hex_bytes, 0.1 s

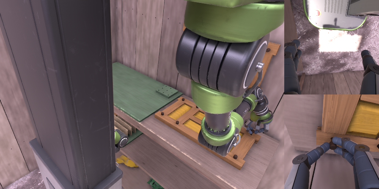R 591 669 741, 14 97 21, -88 2 48, 5, tips 0 -11 145, 12 10 146, -12 11 146. L -158 956 656, -12 98 -13, -68 -17 -71, 126, tips 0 75 145, 12 -74 147, -12 -74 147. Base. Camera 1574, 3 54 84, 100 -5 0

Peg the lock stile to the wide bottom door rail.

800800800800800800FFF800800800800800800800800800800800800800800800000800800800800800800800800800800800800
